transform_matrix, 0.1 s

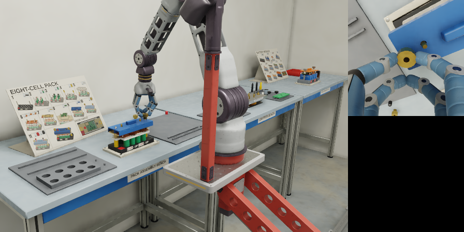R 716 -33 999, 9 -4 -99, 42 91 0, 21, tips 18 -17 146, 18 19 147, -18 6 142, -18 -6 143. Base. Camera -374 989 1430, 64 -72 -29, -75 -67 1
matrix: -0.903 0.420 0.091 0.716 0.418 0.907 -0.042 -0.033 -0.100 0.000 -0.995 0.999; gripper: 0.021; thumb: 0.018 -0.017 0.146; index: 0.018 0.019 0.147; middle: -0.018 0.006 0.142; ring: -0.018 -0.006 0.143
base: 0.000 0.000 0.000

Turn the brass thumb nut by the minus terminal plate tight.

matrix: -0.604 0.795 0.062 0.711 0.791 0.607 -0.078 -0.041 -0.100 0.002 -0.995 0.998; gripper: 0.006; thumb: 0.018 -0.011 0.144; index: 0.018 0.005 0.142; middle: -0.018 0.006 0.143; ring: -0.018 -0.005 0.143
